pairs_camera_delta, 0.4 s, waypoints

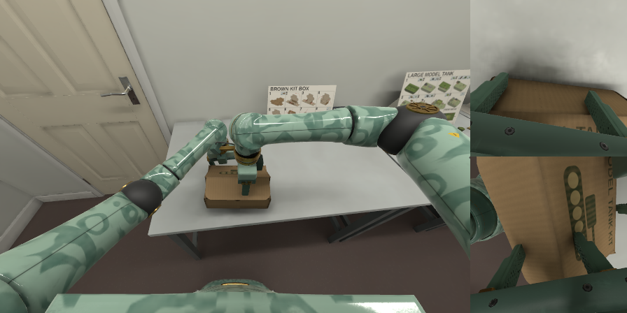R 31 79 507, 0 66 75, 0 -75 66, 71. L -31 44 685, 18 62 76, 98 -10 -15, 110. Base. Head 0 49. Camera 1399, 0 -66 -75

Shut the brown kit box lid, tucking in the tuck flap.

R: position x=+0 y=+6 z=+11 rotation rx=+10.3 ry=+0.0 rz=+0.0 grip=-2 | L: position x=+0 y=+0 z=+0 | base forward=+0 left=+0 turn_left=+0.0
